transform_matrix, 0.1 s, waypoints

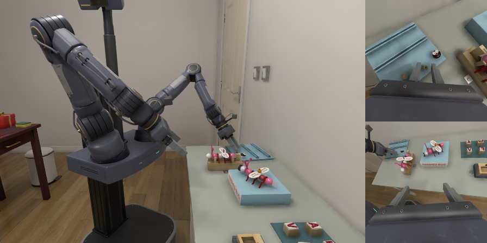R 424 -165 198, 47 54 -70, 64 -75 -15, 89. L 536 276 48, 62 -8 -78, -13 -99 0, 26. Base. Camera 710 -710 442, -43 86 -25, 89 45 0
right matrix: 0.605 0.645 0.467 0.424 0.385 -0.751 0.537 -0.165 0.697 -0.145 -0.702 0.198; gripper: 0.089
left matrix: 0.776 -0.127 0.618 0.536 -0.099 -0.992 -0.079 0.276 0.623 0.000 -0.783 0.048; gripper: 0.026
base: 0.000 0.000 0.000

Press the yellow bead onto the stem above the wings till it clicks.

left matrix: 0.780 -0.134 0.611 0.542 -0.105 -0.991 -0.084 0.274 0.617 0.002 -0.787 0.031
